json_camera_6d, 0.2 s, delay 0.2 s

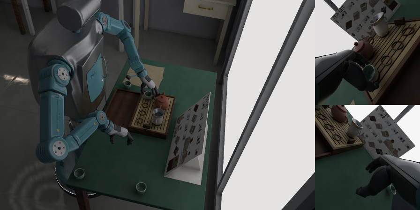R -192 191 1459, -7 71 70, 100 1 9, 63, tips 15 8 124, 21 86 125, 4 86 125. L -58 -63 1762, -8 70 71, -89 -37 27, 58, tips 16 -10 124, 22 -83 125, 4 -82 125. Base. Camera 1280, 8 -70 -71
{"right": {"position": [-0.192, 0.191, 1.459], "rotation": [-0.061, -0.709, 0.703, 0.995, 0.009, 0.095], "gripper": 0.063, "thumb": [0.015, 0.008, 0.124], "index": [0.021, 0.086, 0.125], "middle": [0.004, 0.086, 0.125]}, "left": {"position": [-0.058, -0.063, 1.762], "rotation": [-0.449, 0.607, -0.656, -0.890, -0.369, 0.268], "gripper": 0.058, "thumb": [0.016, -0.010, 0.124], "index": [0.022, -0.083, 0.125], "middle": [0.004, -0.082, 0.125]}, "base": [0.000, 0.000, 0.000]}

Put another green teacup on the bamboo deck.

{"right": {"position": [-0.267, 0.241, 1.422], "rotation": [-0.060, -0.709, 0.703, 0.995, 0.011, 0.097], "gripper": 0.062, "thumb": [0.015, 0.008, 0.125], "index": [0.021, 0.085, 0.125], "middle": [0.004, 0.085, 0.125]}, "left": {"position": [-0.059, -0.079, 1.750], "rotation": [-0.465, 0.600, -0.651, -0.882, -0.380, 0.279], "gripper": 0.062, "thumb": [0.016, -0.009, 0.124], "index": [0.021, -0.085, 0.125], "middle": [0.004, -0.085, 0.125]}, "base": [0.000, 0.000, 0.000]}
